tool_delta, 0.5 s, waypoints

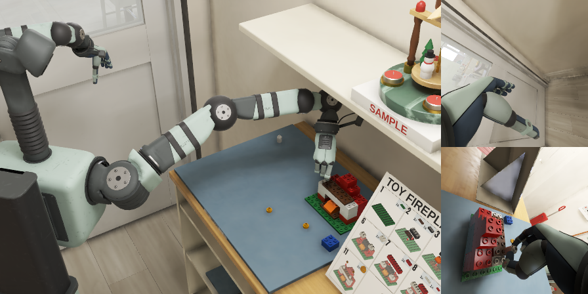R 237 955 1106, 1 100 -1, -24 -1 -97, 5, tips 15 25 90, 15 50 92, 5 37 56, -8 35 50. L -416 829 1498, 0 100 0, -28 0 -96, 81, tips 13 10 103, 18 -89 104, 3 -89 105, -11 -90 102. Base. Camera 1063, -3 61 80, 100 5 0

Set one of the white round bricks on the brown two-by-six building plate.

R501503512500500504495t500503499i501498499m500500500r500500500 L499500500500500500500 B500500500
